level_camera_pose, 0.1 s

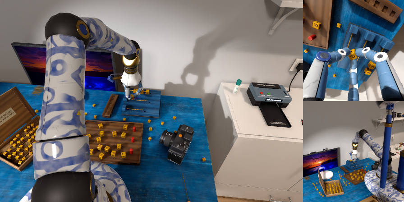R -81 605 694, -4 100 5, 26 -4 96, 16, tips 0 -16 146, 12 7 146, -16 9 146. Base. Camera 731, 2 68 73, 100 -3 0
R480651423496600505526496596016t500500500i500500500m500500500 B500500500

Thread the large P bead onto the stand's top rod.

R492652431499600507549495587001t500504498m504495498
